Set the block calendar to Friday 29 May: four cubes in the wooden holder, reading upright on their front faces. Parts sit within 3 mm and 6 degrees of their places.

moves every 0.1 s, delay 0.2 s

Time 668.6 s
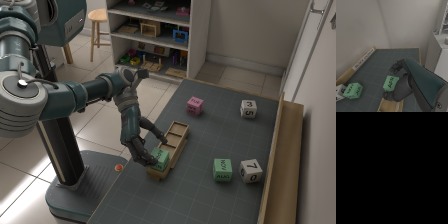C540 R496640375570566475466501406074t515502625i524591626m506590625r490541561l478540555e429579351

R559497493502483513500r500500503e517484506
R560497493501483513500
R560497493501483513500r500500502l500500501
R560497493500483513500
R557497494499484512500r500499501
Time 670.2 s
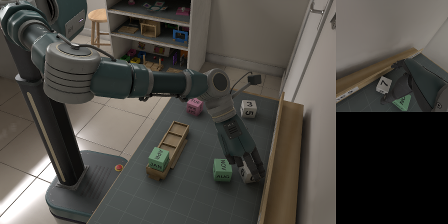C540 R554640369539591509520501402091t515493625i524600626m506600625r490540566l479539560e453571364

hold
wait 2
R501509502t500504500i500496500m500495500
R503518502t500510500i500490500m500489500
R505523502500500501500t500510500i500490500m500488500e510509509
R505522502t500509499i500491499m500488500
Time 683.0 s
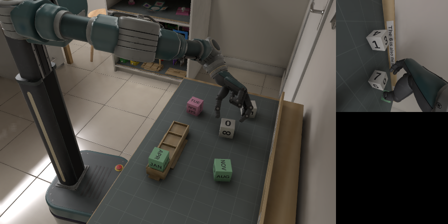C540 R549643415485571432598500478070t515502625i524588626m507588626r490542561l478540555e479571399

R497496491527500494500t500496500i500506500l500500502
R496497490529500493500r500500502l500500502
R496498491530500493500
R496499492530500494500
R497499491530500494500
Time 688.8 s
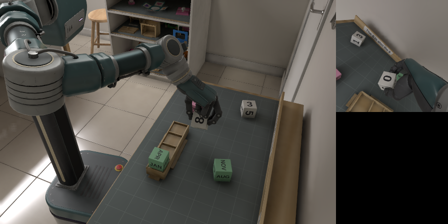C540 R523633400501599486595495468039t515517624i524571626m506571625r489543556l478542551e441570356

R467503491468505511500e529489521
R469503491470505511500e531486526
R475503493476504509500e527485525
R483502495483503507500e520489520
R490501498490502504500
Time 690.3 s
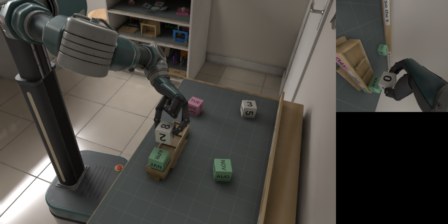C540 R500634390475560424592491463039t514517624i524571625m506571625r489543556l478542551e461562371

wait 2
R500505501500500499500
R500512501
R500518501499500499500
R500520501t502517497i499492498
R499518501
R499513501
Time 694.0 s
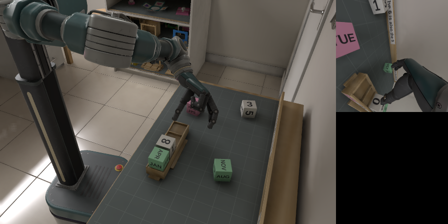C540 R524639408479569430596500471092t515493625i524601625m507601625r490540564l478539559e474565388

R547500537502493499500
R547499538502494499500
R547499538502494499500
R546500537501493499500
R544501535501493499500
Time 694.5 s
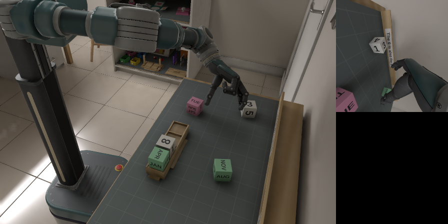C540 R548639426486571431598500481092t515493625i524600625m507601625r490540566l478539560e482568405

R539503532502494499500e503536541
R528506523501496499500e499540533
R516511511500498499500e497528525
R507507505500498499500e498513514
hold
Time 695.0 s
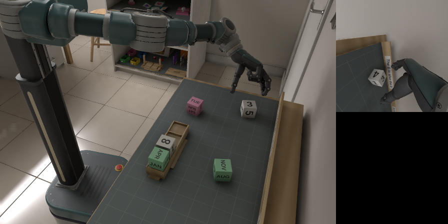C540 R571641444493573432600501490092t515493625i524600625m507601625r490540566l478539560e485583431

hold
hold
hold
hold
hold
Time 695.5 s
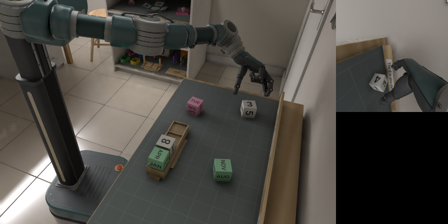C540 R572643445494573432600500492092t515493625i524600625m507601625r490540566l478539560e485584431

R499499499
hold
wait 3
Re498510500
Re497516500
Re497517502
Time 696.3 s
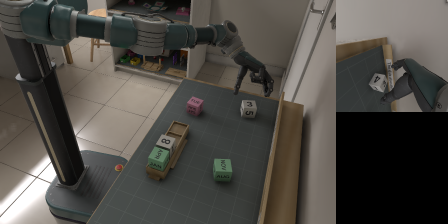C540 R572643444494573432600500492092t515493625i524600625m507601625r490540566l478539560e485584431

R499499501e496514503
Re497513504
hold
hold
hold
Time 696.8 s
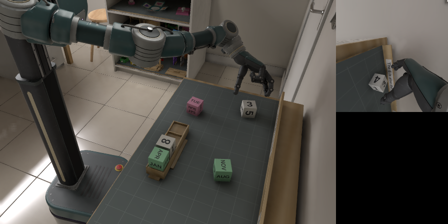C540 R572643444494573432600500492092t515493625i524600625m507601625r490540566l478539560e483592431

R498508496t500502500i500496500m500497500
R497517492t500507500i500491500m500491500e499503498
R497521490t500510500i500488500m500488500e500501498
R498520490t500510500i500488500m500488500e500502500
R498514493t500509500i500488500m500488500
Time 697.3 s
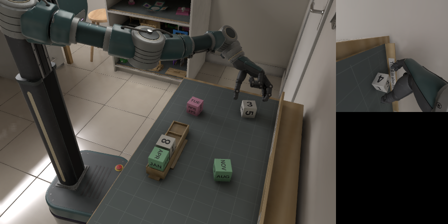C540 R571649442494573432600500492077t515500625i524592625m507593625r490540566l478539560e483593430

R498508496t500509500i500488500m500488500
Rt500509500i500488500m500488500
Rt500509500i500490500m500489500
Rt500509500i500495500m500495500
Rt500509500i500497500m500496500
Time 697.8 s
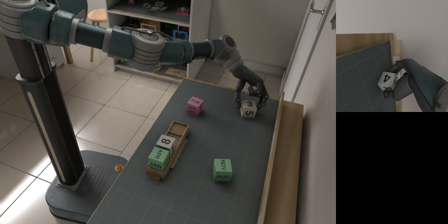C540 R571653439494573432600500492045t515514625i524573625m507574626r490540566l478539560e482594429

Rt500505499i500496499m500497499
Rt502518496i499489497m499489496r500500498l501500498
R499498500t503530491i498483495m499484493r500500497
R498492500t502528492i498485496m499486495l501501497
R497484500500501499500t502529492i498483496m500485495r500500497
R495470498502506497500t502528493i499484496m500486496r500500497l501500498
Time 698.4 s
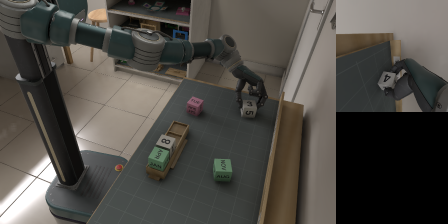C540 R571653439494573432600500492038t515517624i524571625m506571625r490540564l479539558e482594429

R491459496505512495500t502527494i499485497l500500498
R486461492508519492500t501525494i499486497m499488496r500500497l500500498e504478487
R482471489510525489500t501522496i498488498m499489497l500500498e502483488
R479483487510529486500t501519497i499490498m499491498r500501497l500501498e500489488
R478493487509530485500t501516497i499491498m500492498l500501498e501489492
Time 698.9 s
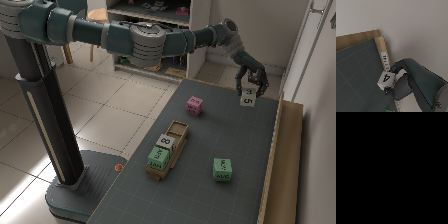C540 R568638437489578439597493475038t515517624i524570625m507570625r490540560l479540555e484586422

R478497487507529485500t501514498i499492498m500493498r500501498l500501498e501486493
R477498487505529485500t501513498i499493498m500494498r500501498l500501498e501485495
R477499488504528484500e500488494
R477500488503528484500t501514498r500501499e500492495
R477500488501528485500t501516498i499492499m499493498r499502499e500494498
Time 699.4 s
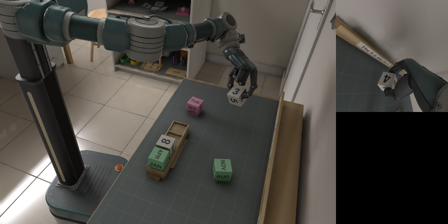C540 R556633431485590459565478428039t515516624i524570625m507570625r490541557l478541552e484578415

R477500488500528485500t501518497i499491498m499492497e500490499
R477500489500527485500e500488498
R477500489499527486500t501517497m500492498e500489499
R477499489499527486500i499492498m500493498
R477499489498527486500
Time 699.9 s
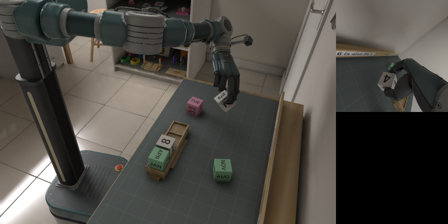C540 R543634424495594467508467406039t515516624i524569625m506570625r490543556l478542551e483571411

R477500489497527487500e500480505
R478499490497527486500e500482504
R478500491497527486500e499488500
R477501490496527486500e499493497
R478500490495527486500e498494495
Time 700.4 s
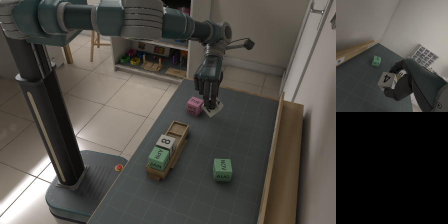C540 R532634417503593463453469418039t515516624i524570625m506570625r490543556l478542551e483563411

R478500490494527486500e498497493
R478499490492528485500e498500491
R478500491491529486500e497502490
R479501491490529486500e498503491
R479501491488529487500e497504490
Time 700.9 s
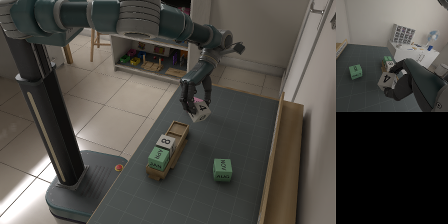C540 R520633411505586450412480457039t515516624i524570625m506570625r490543556l478542551e481561406

R479500491486530488500e496505489
R480500491485530489500e497505491
R482501491485529490500
R484501492486526492500
R488500495490519495500
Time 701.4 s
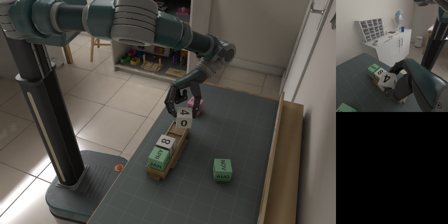C540 R509634405490571431401499513039t515516624i524570625m506570625r490543556l478542551e479562400

R492500497493512498500
R496500500497506499500
hold
R499499501
hold
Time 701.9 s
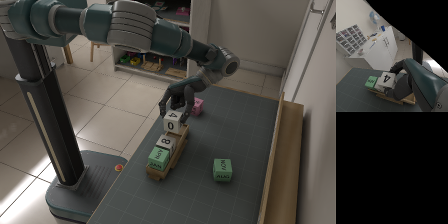C540 R504634402475562426408509538039t515516624i524570625m506570625r490543556l478542551e479564398

R499500501499500500500
R498506502
R497513502500501500500
R498519501500501500500
R499521501
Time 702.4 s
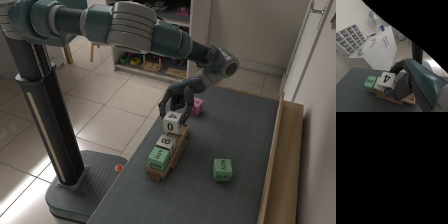C540 R503636402475562426408509538039t515516624i524570625m506570625r490543556l478542551e479564398

R499518502
R499512501
R499508501
R499505502
R498502504
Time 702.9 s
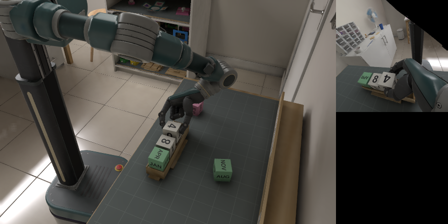C540 R503645402474562426408509539039t515516624i524570625m506570625r490543556l478542551e480572400

R497501505
R498501503503500501500
R500503500507500503500
R500503498508500503500
R500503498507500503500
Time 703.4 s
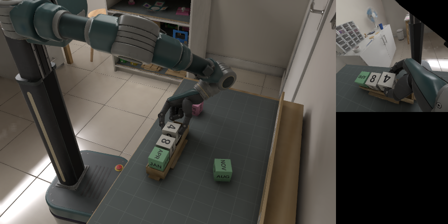C540 R503647403474564428408506539039t515515624i524569625m506570625r490543556l478542551e480572400

Rt502518497i499491498
R499500500
hold
hold
R499499501t501513498i499493498m500494498
Rt500504500i500498500m500498500
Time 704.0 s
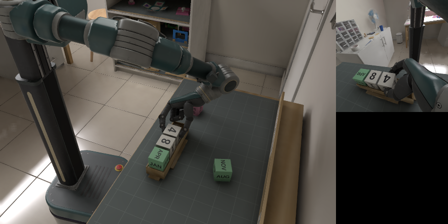C540 R503648402471569433408500539039t515515624i524569625m506570625r490543556l478542551e479574399

Rt500499500i500501500m500501500
R499497501t500499500
R499492501t500499500i500502500m500502500
R499487501t500498500i500503500m500503500
R499486502500499500500t500495500i500507500m500507500r500499501l500499501
R500489504500497500500t500491500i500513500m500513500r500499502l500500503
R502494511500491500500t500487500i500517500m500517500r500498506l501498505
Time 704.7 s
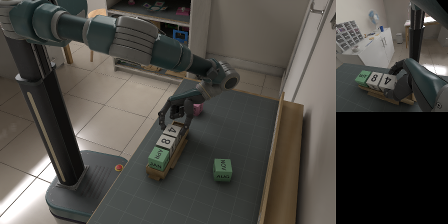C540 R503644402471569433408500539045t515512625i524573626m506573626r490543556l478542551e479572398

R504497519501484499500t500485500i500518500m500518500r500499504l501499503
R505499527502476499500t500486499i500514500m500516499r501497504l501498505
R506499531502470500500t500493499i500510499r501498503
R507499533502468500500t500498500r500499503l501499504e507488526
R507499533503468500500i500503500m500502500e507489526
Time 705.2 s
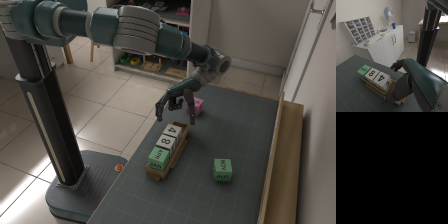C540 R506642411493570429401500510088t515493624i524597626m507597625r490540562l478539557e481568402

R507500533503468501500r500500502l500500501e505490524
R508499533502468501500r500501502
R508499532502468501500e503494519
R508499531502468502500e502502510
R507500529502470502500e501508502
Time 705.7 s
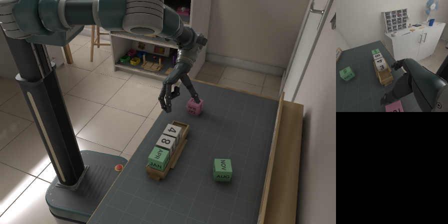C540 R513642431537574444416500446093t515493624i524601626m507600625r490540566l479539560e484561417

R507500526502473501500e501507502
R505500519501480501500e500505498
R502500512500488501500e500504498
R501500505500495500500
R500499502
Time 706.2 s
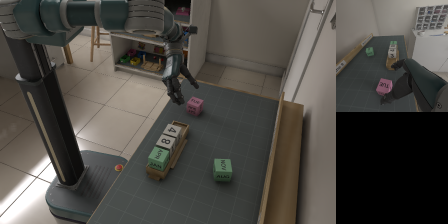C540 R517642443554577466447500416093t515493625i524601626m507600625r490540566l479539560e484564418

R499499501500500500500
hold
R500501500t500502500i500498500m500497500
R502509498t500507500i500492500m500491500
R505517496t500511500i500489500m500487500
R507521496t500510499i500490499m500488500e501519500
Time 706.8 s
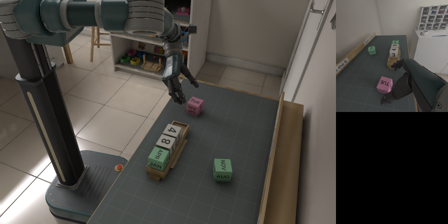C540 R518643443555577466448500415090t515494625i524599626m507599625r490540566l479539560e484564418

R507520496t500510499i500490499m500488500e501519499
R504515497t500511500i500489500m500488500e500512500
R502508499t500512500i500487500m500488500
R500503501t500512500i500487500m500489500
Rt500510500i500495500m500495500
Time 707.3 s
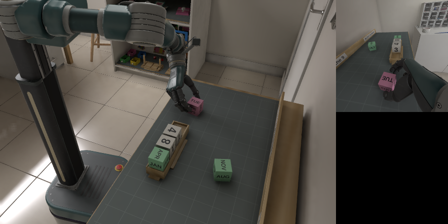C540 R521653441555577466447500415054t515511624i524581625m507579625r490540566l479539560e485571418

Rt500499500i500495500m500499500
Rt501511498i499495499m499494498r500500499l500500499
Rt502525494i499487498m499487496r500500497l501500497
Rt503537488i498483495m499482493
R499498500t503534490i498484496m500484494r500500497l501501497
R499493501i498482495m500482494r500500497l501501497
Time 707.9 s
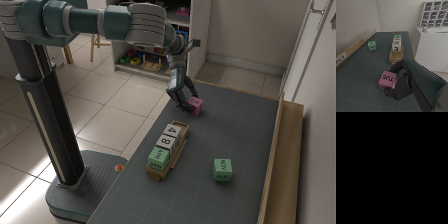C540 R521653441555577466448500415038t515519624i524572625m506572625r490540563l479539557e485572418

R498486501499499501500t502531491i499484496m500483495
R499479501498495505500t502528493i499486497m499485496r500500497l500500498
R500475500496490511500t502525494i499488497m499487496r500500497l500500498
R500482499493484517500t502521495i498490498m499489497l500500498
R501492500490479522500t501518496i499491498m500490497r500501498l500501498
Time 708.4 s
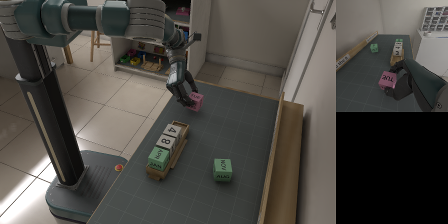C540 R521645441551580468455493411038t515518624i524572625m506572625r490540559l479540554e484565417

R502498500487477523500t501516497i499492499m500491498e501499505
R502499501485478522500l500501499e501507501
R501500501485479521500m499491497r499501499l500501499e501511500
R500500501485480519500t501518497i499492498e501511501
R500499501486480516500r499501499e500504499
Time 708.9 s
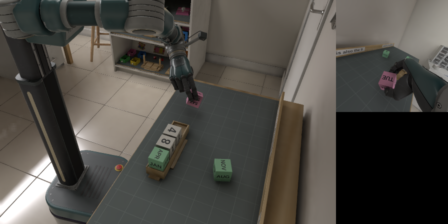C540 R521643441530589466497465406039t515518624i524572626m507572626r491541557l479541552e484564418

R500500501487481515500e500501500
R500500501489482515500t501520496r500502499e500501499
R500500501490482516500t501521496i499492498m500491497
R500500500491481516500i499491498
R500500500492481517500m500490497e498486496
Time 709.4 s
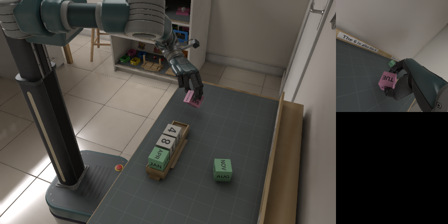C540 R521643440517586452547451427039t515517624i524571625m506571625r490543556l478542551e485565418

R500500500492481519500
R500499501492481520500
R500499501491480521500e497490491
R500500501490479523500e497499485
R500501501487478524500e498505486
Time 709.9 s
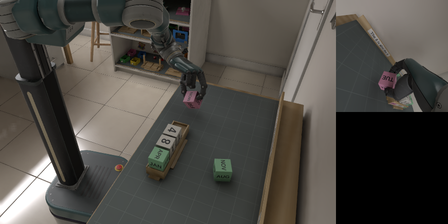C540 R522643440505582443584466459039t515518624i524571625m506571625r490543556l478542551e483558416

R499502501485477523500e498508485
R499503502486479519500e499507492
R499505501489484514500e500507497
R499513502493490508500e501516497
R499521501497495503500e502522500
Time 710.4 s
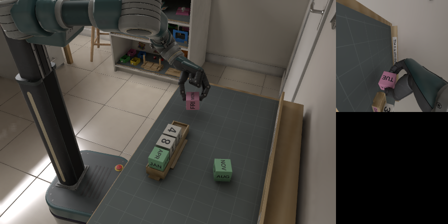C540 R522644439501568427600495497039t515518624i524571625m506571625r490543556l478542551e482560410

R499520501e502517503
R499514501e501511502
R499508501500500500500
R499503501
R500501501
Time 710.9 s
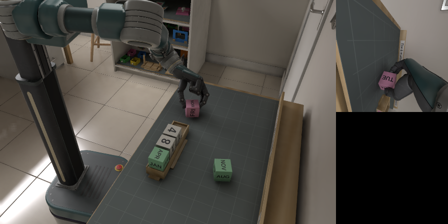C540 R521653439503565424600500504039t515518624i524571625m506571625r490543556l478542551e483568411

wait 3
R499499501t501510499i500496500m500495499
Rt501500500i500499500m500499500
R499499501t500499500i500501500m500501500
R499498501t500499500i500502500m500502500
R499492501t500499500i500503500m500503500
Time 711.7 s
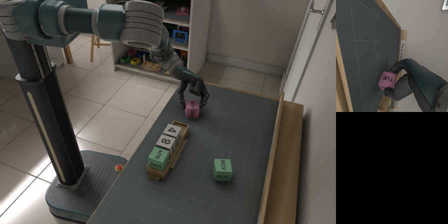C540 R522653439503565424600500504041t515515625i524572626m506572626r490543556l478542551e483568411

R499486501t500498500i500503500m500503500
R499479501500500499500t500493500i500509500m500509500r500498504l500500502
R499477500502502498500t500489500i500514500m500514500r500499503l500499503
R498482499507507493500t500485500i500517500m500517500r500498507l501497504
R497491498513511487500t500483500i500518500m500518500r500500504l501498505
